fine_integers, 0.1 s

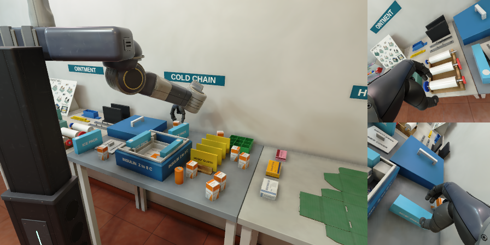R 619 -291 136, 0 0 -100, 51 86 0, 45, tips 15 17 124, 24 77 125, 6 77 125, -10 40 66, -21 39 60. L 383 389 252, 0 0 -100, -100 0 0, 48, tips 15 -15 124, 23 -78 125, 6 -78 125, -10 -40 66, -21 -39 60. Base. Camera -575 -487 589, 92 13 -36, 13 -99 0
61874,-29135,13605,-8252,-30277,-26,4518,1488,1694,12394,2375,7707,12519,613,7716,12537,-968,4046,6604,-2106,3899,5962,38348,38907,25189,22213,-22186,43,4820,1528,-1498,12406,2346,-7835,12546,621,-7802,12530,-988,-3989,6618,-2124,-3885,5954,0,0,0

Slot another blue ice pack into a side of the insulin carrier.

62237,-29610,13332,-8444,-30296,-61,4539,1495,1670,12394,2372,7644,12520,617,7725,12534,-972,4053,6581,-2081,3890,5964,38293,38905,25210,22212,-22183,66,4837,1516,-1443,12432,2344,-7852,12548,699,-7832,12538,-993,-3993,6668,-2052,-3891,5947,13,-9,1
